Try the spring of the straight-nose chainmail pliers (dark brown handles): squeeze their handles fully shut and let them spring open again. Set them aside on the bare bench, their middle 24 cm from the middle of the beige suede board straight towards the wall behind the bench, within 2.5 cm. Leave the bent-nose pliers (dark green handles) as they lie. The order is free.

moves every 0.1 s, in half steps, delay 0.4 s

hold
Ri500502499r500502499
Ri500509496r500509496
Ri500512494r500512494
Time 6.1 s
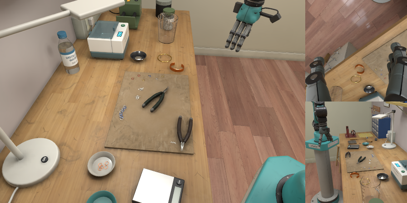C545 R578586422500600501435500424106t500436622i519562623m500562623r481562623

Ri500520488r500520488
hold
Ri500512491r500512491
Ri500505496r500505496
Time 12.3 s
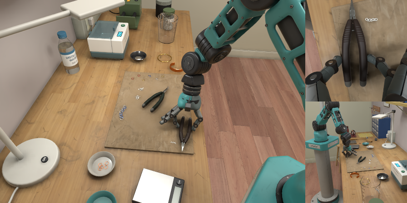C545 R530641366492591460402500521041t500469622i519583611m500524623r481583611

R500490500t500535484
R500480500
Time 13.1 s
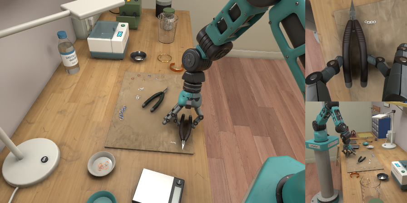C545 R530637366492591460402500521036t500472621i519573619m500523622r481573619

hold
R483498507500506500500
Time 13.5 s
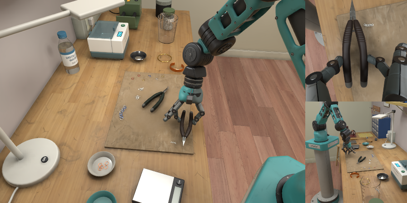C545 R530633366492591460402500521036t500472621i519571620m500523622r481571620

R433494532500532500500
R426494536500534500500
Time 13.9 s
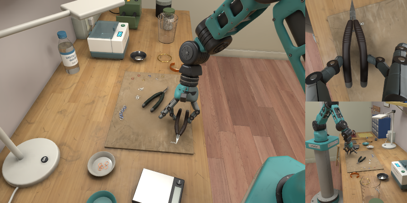C545 R524633368488591461404500529036t500472621i519571620m500523622r481571620

R422494536500536500500
R423496535501536502500
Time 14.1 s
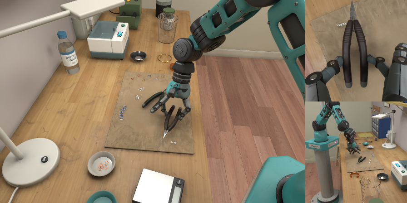C545 R516632372484591463409500541036t500472621i519571620m500523622r481571620

R423496535501536502500
R422496536500536500500
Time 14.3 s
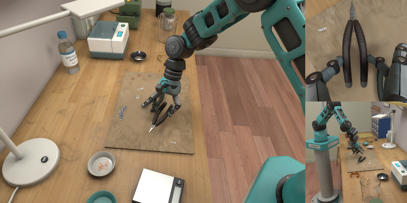C545 R508631376479591465415500552036t500472621i519571620m500523622r481571620

R421498535500536500500
R423500535500536500500
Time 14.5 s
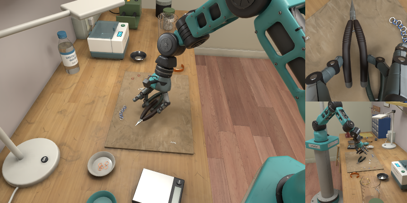C545 R499631380475591468423501563036t500472621i519571620m500523622r481571620

R423500535501536502500
R422504536501536502500
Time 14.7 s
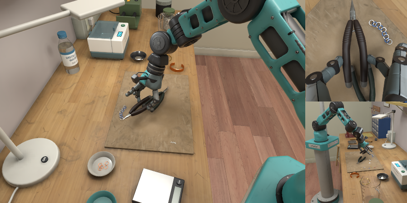C545 R490630384470591472432500573036t500472621i519571620m500523622r481571620

R422506534500534500500
R429510532500532500500
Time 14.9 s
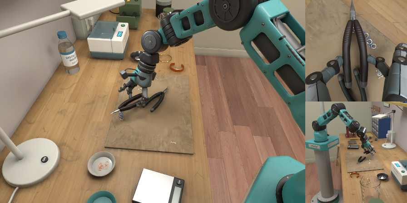C545 R481630387467591476442501582036t500472621i519571620m500523622r481571620

R434512529502530499500
R442516527502528499500
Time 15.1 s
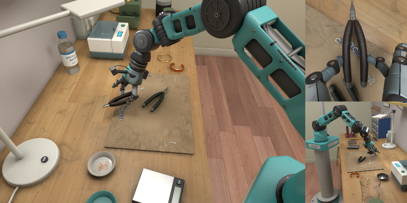C545 R473630391464591481454500589036t500472621i519571620m500523622r481571620

R450520522501524502500
R458526520501516502500
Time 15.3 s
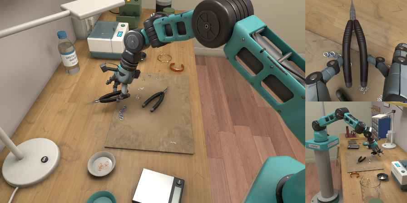C545 R464631395462591485465501594036t500472621i519571620m500523622r481571620

R465532516500508500500
R478534510
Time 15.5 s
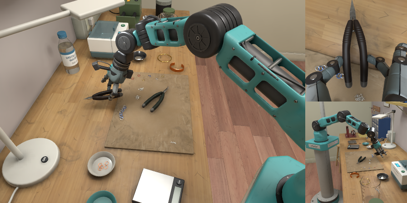C545 R457632398461592490476500597036t500472621i519571620m500523622r481571620

R490530506
R495524503501500502500
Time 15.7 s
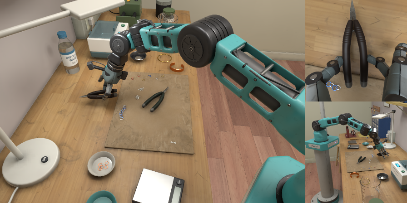C545 R452635400460591493484500599036t500472621i519571620m500523622r481571620

R497518502
hold
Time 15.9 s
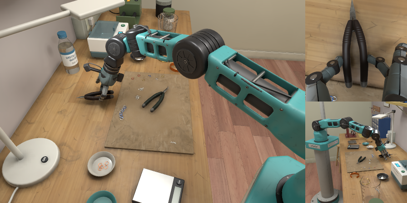C545 R449638402460592494486501599036t500472621i519571620m500523622r481571620

hold
hold
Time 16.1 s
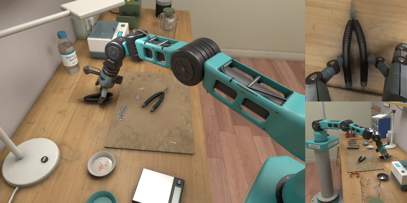C545 R448642402460591494486500599036t500472621i519571620m500523622r481571620

R502504499t500527490i500503498m500462480r500502499
Rt500510498i500501499m500485496r500501499
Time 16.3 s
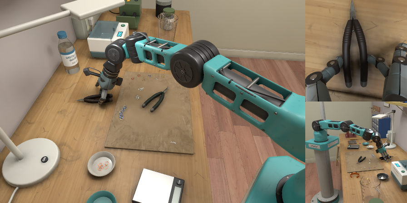C545 R448643402459591495487500599036t500472621i519571620m500523622r481571620

Rt500499500i500501500m500500501r500501500
Rr500499501
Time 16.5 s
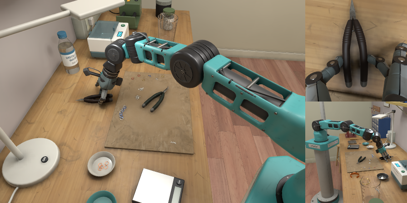C545 R448643403459591495487500599036t500472621i519571620m500523622r481571620

Rt500499500m500500499
Rm500500499r500498501
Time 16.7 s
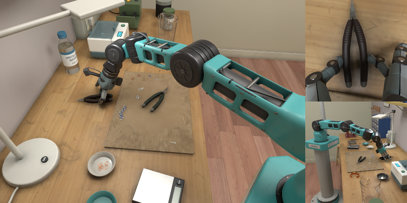C545 R448643403459591495487500599036t500472621i519571620m500523622r481572620

Rt500498500i500503498m500503500r500502498
Rt500493500i500507496m500509500r500508495
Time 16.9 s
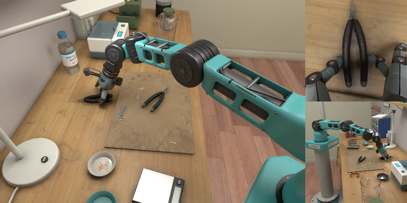C545 R448643403459591495487500599040t500470621i519570621m500525623r481572619

Rt500488500i500509494m500514500r500513491
Rt500489501r500513490
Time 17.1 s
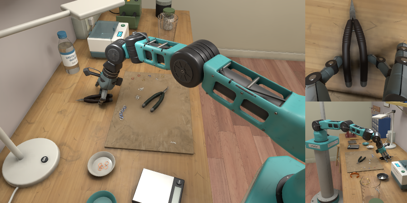C545 R448643403459591495487500599041t500469621i519571620m500525623r481572620

Rt500494501m500507501r500516486
Rt500499501i500504497m500504501r500507494
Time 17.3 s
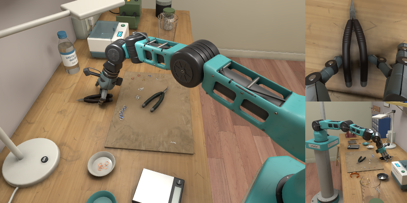C545 R448643403459591495487499599043t500469621i519572619m500527623r481571620

R502496499t500501500i500504497r500505495
R505476497
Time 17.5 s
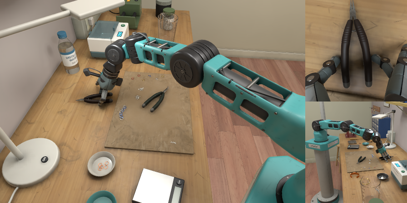C545 R448643402460591495487500599057t500463621i519578616m500534623r481578616

R511454491i500504497
R527448479i500503497m500499500r500503497
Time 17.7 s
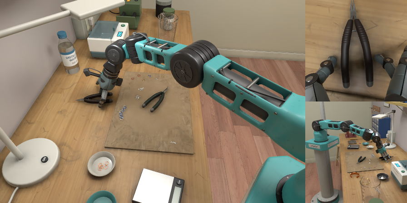C545 R448643402459591495486500599064t500459622i519580614m500538623r481584611

R544454465i500503497
R557456455t500495500i500503497m500504500r500503497
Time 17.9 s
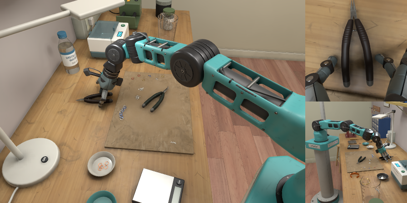C545 R448643402460591494486500599065t500460622i519582612m500539623r481585610

R565462448t500491500m500508500r500503497
R564472451t500488500m500511500
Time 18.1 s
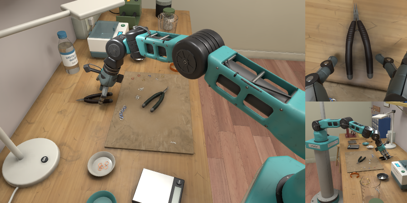C545 R450637401459591494486500599065t500460622i519583611m500540624r481584611

R548480463t500490500m500509500
R529488478
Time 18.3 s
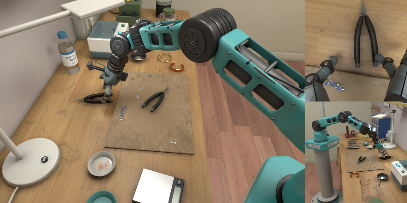C545 R455632397459591495486500599064t500460622i519583611m500539623r481584611

R513494490
R502500496
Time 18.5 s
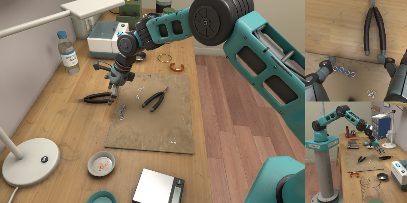C545 R462628391459591495486500599074t500455622i519583611m500544624r481584611

hold
hold
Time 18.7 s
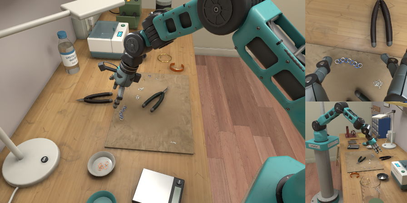C545 R467626388459591495487500599085t500450622i519583611m500550624r481584611

hold
hold
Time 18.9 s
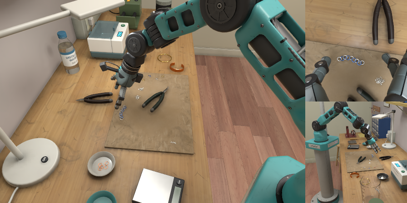C545 R468626387459591495487500599088t500448622i519583611m500551624r481584611

hold
hold
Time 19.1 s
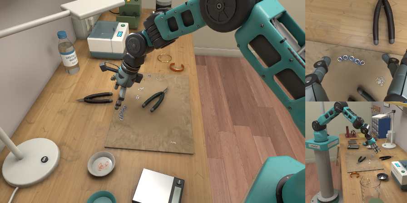C545 R468626387460591495486500599088t500448622i519583611m500551624r481584611

hold
hold
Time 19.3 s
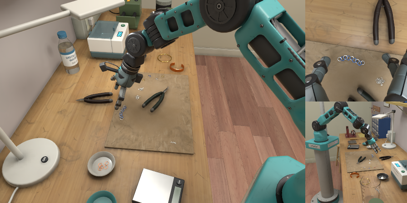C545 R468626387460591494486500599089t500447622i519583611m500551624r481584611

hold
hold
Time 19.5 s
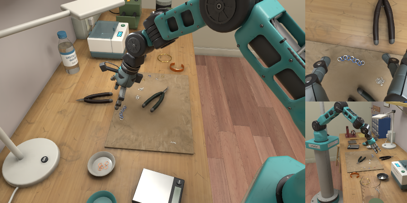C545 R468626387460591494486500599089t500447622i519583611m500551624r481584611

hold
hold
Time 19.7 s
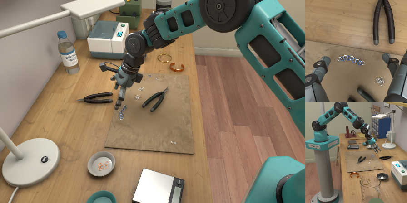C545 R468626387460591494486500599089t500447622i519583611m500551624r481584611

done
